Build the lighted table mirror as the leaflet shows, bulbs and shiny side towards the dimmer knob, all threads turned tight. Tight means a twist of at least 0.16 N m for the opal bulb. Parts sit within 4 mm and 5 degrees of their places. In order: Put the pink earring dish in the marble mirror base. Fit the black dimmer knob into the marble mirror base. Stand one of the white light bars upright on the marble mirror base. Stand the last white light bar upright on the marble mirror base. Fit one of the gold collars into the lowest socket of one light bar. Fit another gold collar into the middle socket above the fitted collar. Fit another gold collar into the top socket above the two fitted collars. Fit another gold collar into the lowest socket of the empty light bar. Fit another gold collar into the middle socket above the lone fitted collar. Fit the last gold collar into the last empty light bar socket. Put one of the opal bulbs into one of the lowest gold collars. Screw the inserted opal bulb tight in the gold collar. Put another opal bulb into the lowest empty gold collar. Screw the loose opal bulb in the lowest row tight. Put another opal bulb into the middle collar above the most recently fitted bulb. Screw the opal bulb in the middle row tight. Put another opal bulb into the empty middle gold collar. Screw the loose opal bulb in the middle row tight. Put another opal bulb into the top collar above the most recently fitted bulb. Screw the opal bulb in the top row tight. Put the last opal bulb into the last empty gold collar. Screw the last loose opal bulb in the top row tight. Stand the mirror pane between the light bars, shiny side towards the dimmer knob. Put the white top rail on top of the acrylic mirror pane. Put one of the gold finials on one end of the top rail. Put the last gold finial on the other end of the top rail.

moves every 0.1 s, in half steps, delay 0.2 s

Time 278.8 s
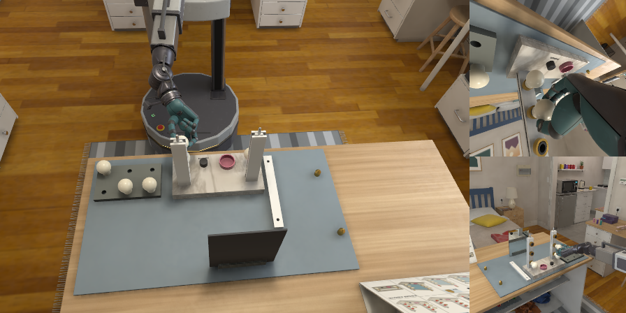C556 R468701398504493400580560499036t512518622i524569623m506570623r492529564l483531556e445685468

R501500499507504394500
R499500499507502391500
R497502500506502390500
R497502500506504390500
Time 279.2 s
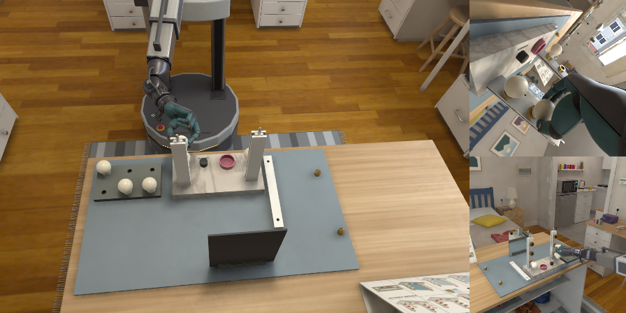C556 R469700398498498400599489498036t513518622i524569623m506570623r492529564l483531556e443699469

R497502500506504392500
R496502502507504391500
R494502500506502390500t506524494
R493502499507502391500
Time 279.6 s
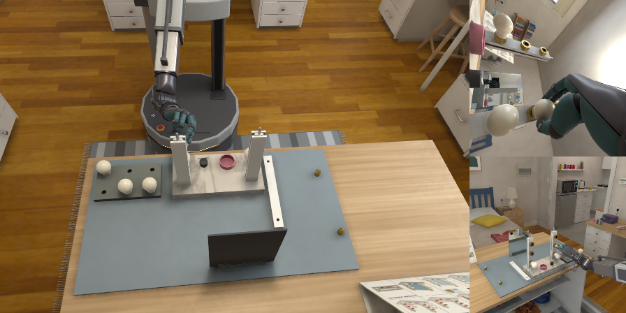C556 R469700399498506400560420494036t513518622i524569623m506570623r492529564l483531556e451712470

R493504499508502389500
R493504499508504389500
R494504497510504391500
R494506497510502391500
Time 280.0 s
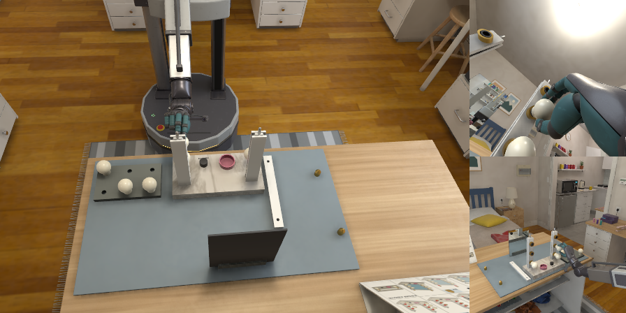C556 R468700399505512401484402487036t515518622i524569623m506570623r492529564l483531556e465715471

R494506497510502391500
R494506497510504391500
R494508497511504392500
R496508499511502392500
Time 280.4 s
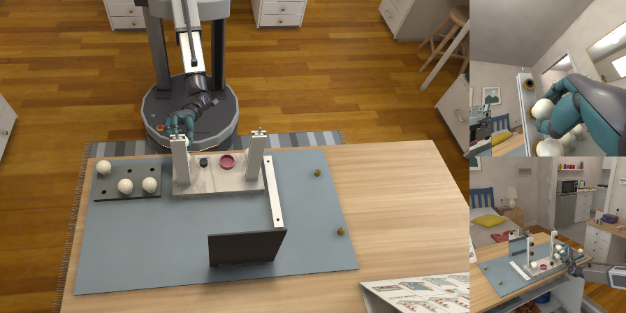C556 R467700399515512402418446481036t515518622i524569623m506569623r492529564l483531556e476706472

R496508499511502392500
R497508497511502395500
R499508499512502403500
R499506499509500423500t502524494m500490497
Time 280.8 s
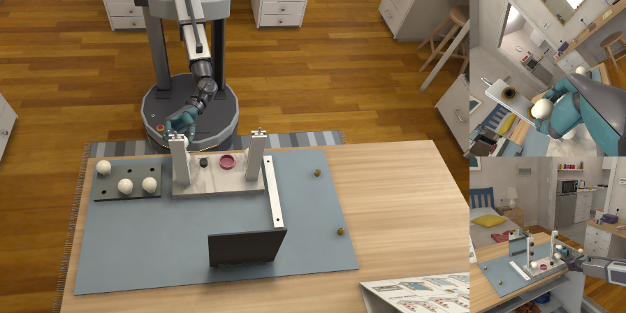C556 R467701399521505402405524480036t515518622i524569623m506569623r492529564l483531556e477691473

R499506499506500445500
R499504499505500469500
hold
hold
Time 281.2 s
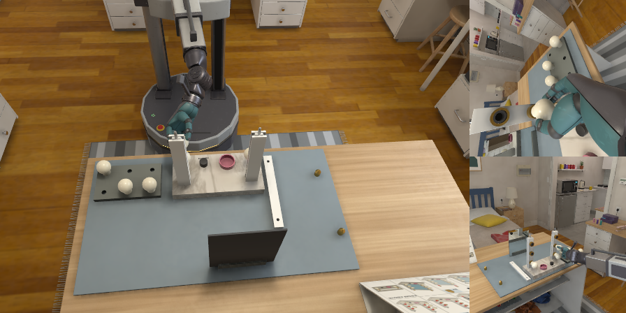C556 R467701399522498403430569482036t514518622i524569623m506570623r492529564l483531556e473684473

hold
hold
R497504497
hold
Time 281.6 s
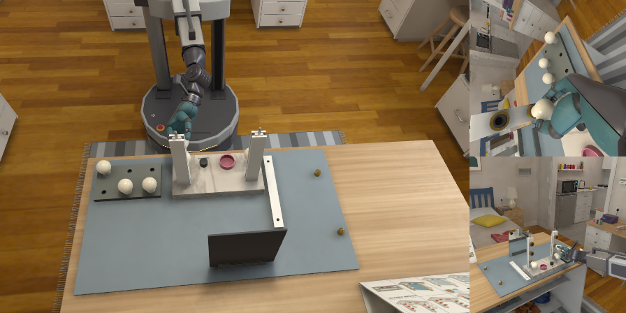C556 R467701399522498403431570483036t514518622i524569623m506570623r492529564l483531556e473684473

R496504499
hold
hold
hold
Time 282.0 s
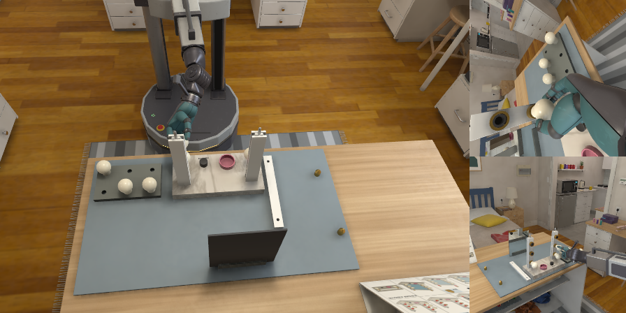C556 R467701399523498403431570483036t514518622i524569623m506570623r492529564l483531556e472684473

hold
Rt503516497i499493499m500493498r500500499
Rt501504500i500498500m500498500r500500499l500500501
Rt500499500i500501500m500501500r499500500l499500500
R499504499500502503500r499500500l501500500
R500504500499506521500i500501500m500501500r500501500l501500500
R500502503498508542500t500500499i500501500m500501500r501500500l501500500
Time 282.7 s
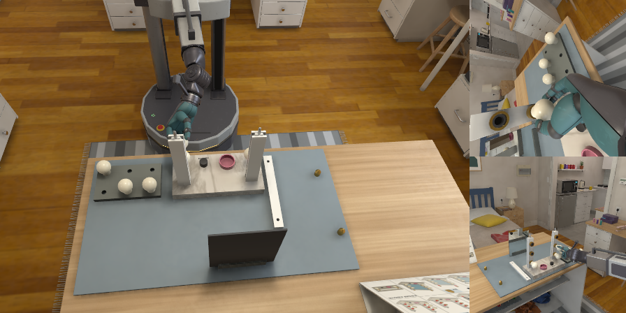C556 R467701399522498403430570483040t514516622i524571623m506571623r492529564l482531556e473684473

R499502507495506567500t500497500i500504500m500504500
R497500511491502588500t500495500i500508500m500509500r500500504l500501504
R498498514490500601500t500497500m500507500r499501507l500500508
R499498513489500605500t500501500i500505500l500501510
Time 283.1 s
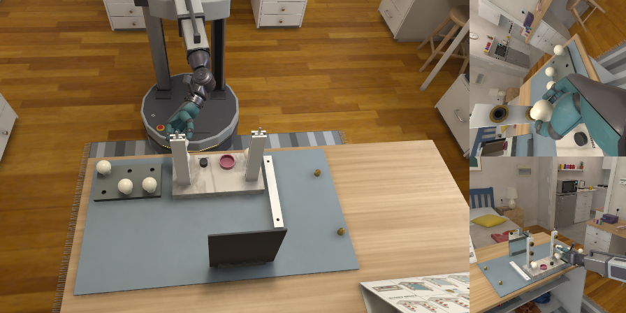C556 R467701401518503402409538485045t514514622i524573623m506574623r492529565l483531556e478692474

R502500507489500608500t500503500l500500505
R501500501489498608500r500501503l500500502
R501502499489498608500r500501503l500501502
R501502499489498608500r500501503
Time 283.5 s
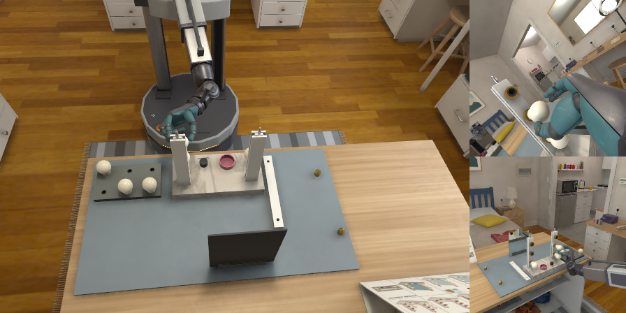C556 R467701403513509401410460485051t515514622i524580623m506580623r491530573l482531564e476707476

R503504497489498608500r500501503l500501502
R503504497489498608500r500500503l500500505
R501504499489498608500
R501506499489498608500l500500503
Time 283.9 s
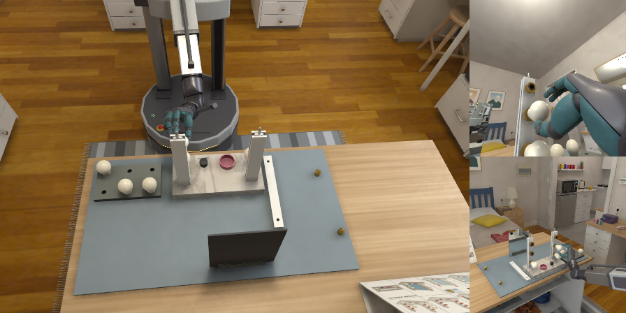C556 R467700403506509401467406490050t515514622i524580623m506580623r492531576l482532567e464717474

R500508497490498609500
R499508499491498608500
R499506499491498608500
R499506499490498609500
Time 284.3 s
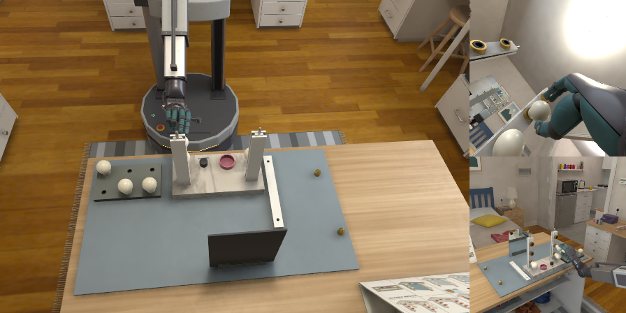C556 R468701403502504400546411497050t515515622i524580623m506580623r492531579l482532570e448714473

R497508497491498608500
R496508496491498608500
R496506490491498608500
R497506483491500608500
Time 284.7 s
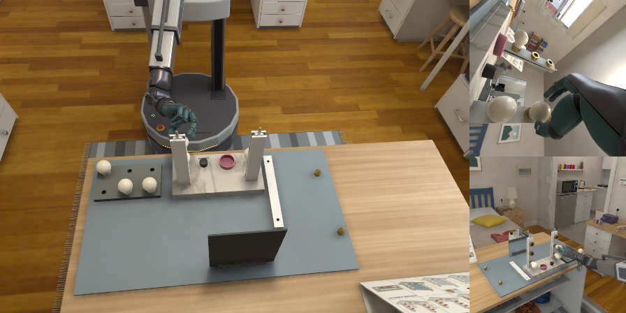C556 R468701403502497400596472503050t515515622i524580623m506580623r492531579l482532570e440700472

R498506482493500603500
R497506483494500596500
R497504486493500577500
R497504489494500555500
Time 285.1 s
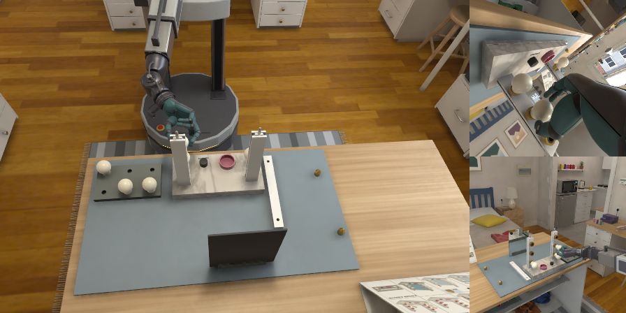C556 R468702400506493400587549502050t515515622i524580623m506580623r492531579l482532570e444685470

R498504493499500530500
R498504496502500510500
hold
R500504500
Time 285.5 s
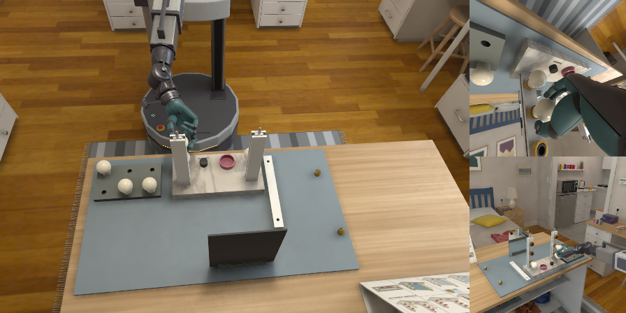C556 R467701399509492401565576500050t515515622i524580623m506580623r492531579l482532570e448681469

hold
hold
R500504497
R501504499
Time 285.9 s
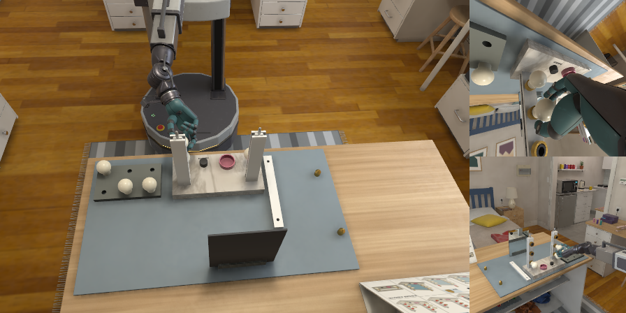C556 R468701399509492401565576500050t515515622i524580623m506580623r492531579l482532570e448681469

hold
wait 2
Rt500503500i500497500m500495500
R501504499t500505500i500496500m500494500
Ri500496500m500494500
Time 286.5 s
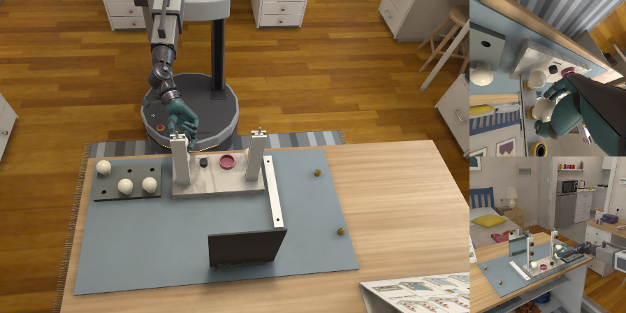C556 R468702399509492401565576500049t515515622i524579623m506579623r492531579l482532570e448681469

Rt500499500i500495500m500494500
Ri500494500m500494500
Ri500494500m500494500
Ri500494500m500499500
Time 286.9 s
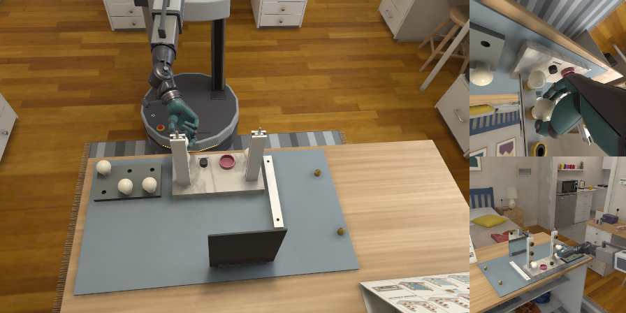C556 R468702399509492401565576500042t515515622i524573623m506571623r492531579l482532570e448681469

Ri500494500m500500499
Rt500506499i499497499m500495498
R499502499500500497500t501515497i499494498m500491497r500499497l501500498
R500500497501502479500t501520496i498491498m500489497r500499496l501499496
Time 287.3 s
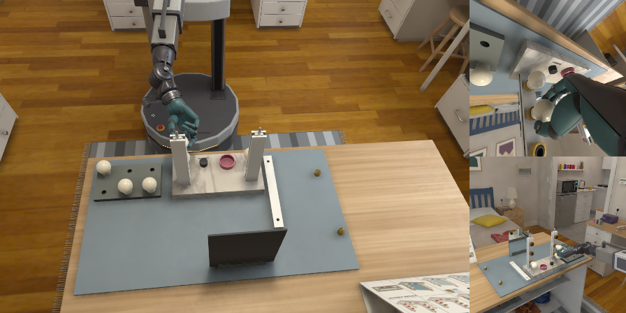C556 R468702399509492401565576500040t515514622i524569623m506570623r492531579l482532570e448681469

R500502497503502456500t501518496r500499496l502499496
R501502499507500432500r500499496l502499496
R501500499509498412500r500499496l501500496
R500500497507500399500t502520496i499490498m499489497r500499496l501499496
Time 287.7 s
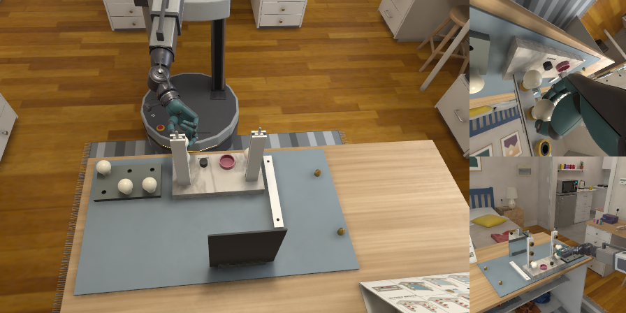C556 R469702399506493400585553501037t515516622i524569623m507569623r492530575l483531565e444686469

R499500499507500394500t502522495i499489498m499488496r500499496l501499496
R499500499509500392500t503525494i499488497m499487495r500499496l501500496
R498500496510500391500r500499496
R498500496509500392500r500499496
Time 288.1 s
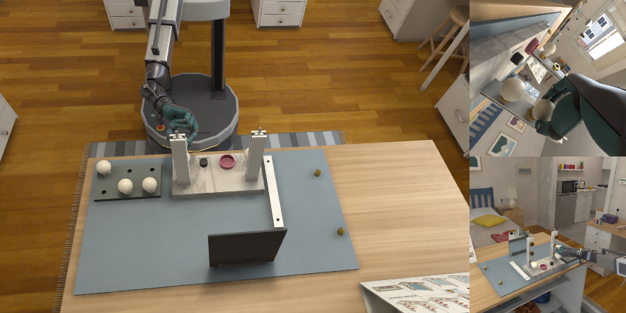C556 R469701399502497400597478503037t514516622i524568623m506568623r492529570l484530560e441701468

R497502497509500392500m500488496r500499496l500500499
R497502497509500392500
R497502497510500394500i498490498r500500497l500501499
R497504497511500392500
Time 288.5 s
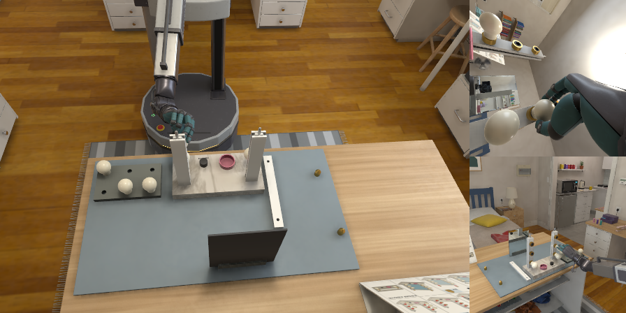C556 R468700399502503400551414499036t514516622i524567623m506568623r492528567l484530558e449714468

R497506497510502391500
R498504496510502391500
R498506496511502392500t504524494i498488497m499487495r500501498
R500506497511500392500
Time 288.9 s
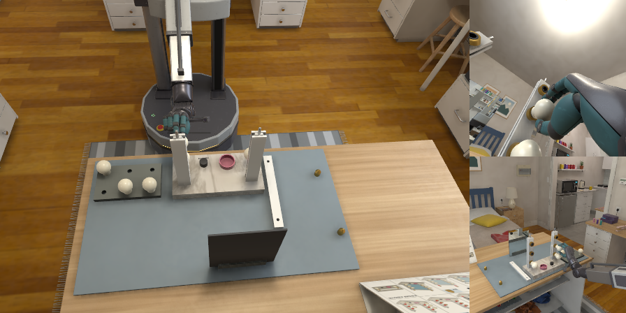C556 R468700399507507401473404491037t514517622i524568623m507568623r492528565l484531557e465717469

R500506497510500391500
R500506497511502392500
R500506497511502392500
R500506497511500392500
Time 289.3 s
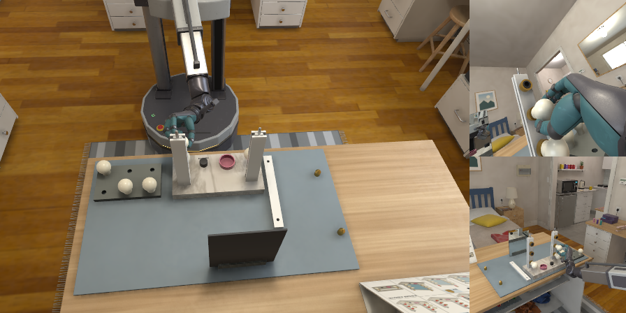C556 R467701398513507401412454485036t516517622i524568623m506568623r492529565l484531556e477708471

R500506497511500392500
R499506499511500395500
R499506499510500402500
R501504499509500423500
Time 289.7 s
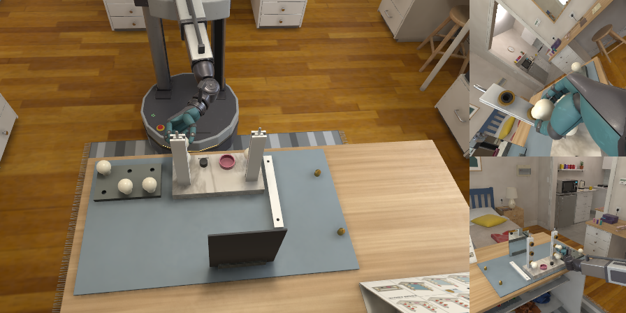C556 R467701398518502402407533484036t515517622i524568623m506568623r492529565l484531556e479692471

R501504499508500445500
R499502499503500470500
R497502500501500490500
hold
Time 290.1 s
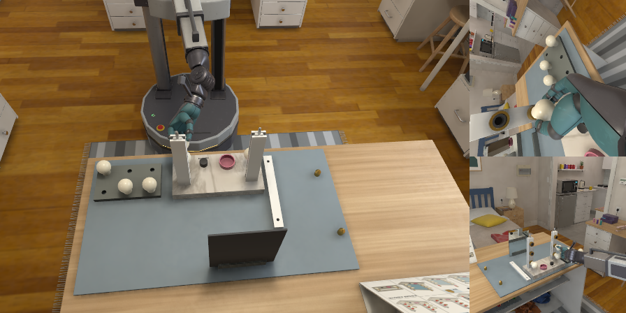C556 R468701398518499402430570486036t514517622i524568623m506568623r492529565l484531556e475684471

hold
hold
Rt503522495i499490498m500488496
Rt501510498i500495499m500495498r500500499
